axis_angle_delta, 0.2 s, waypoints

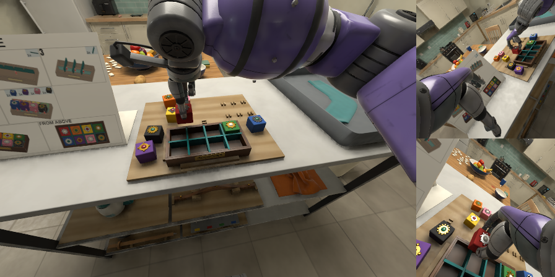R 537 -1 116, 1 0 -100, 100 -2 1, 40, tips 15 17 124, 24 72 125, 7 72 126, -10 42 57. L 363 363 274, 0 -1 -100, -91 42 0, 96, tips 15 12 123, 21 -106 124, 4 -106 125, -13 -107 122. Base. Head -10 46. Camera 206 -14 331, 68 -12 -72, -17 -99 0

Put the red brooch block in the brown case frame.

right position: -2.3 2.2 -0.8; rotation: 0.06 0.35 0.93 1.3; gripper: 2.5; thumb: 0.1 1.5 -0.3; index: -0.1 -0.8 -0.2; middle: 0.0 -0.8 -0.3; ring: 0.0 0.0 -0.1
left position: 0.0 0.0 0.0
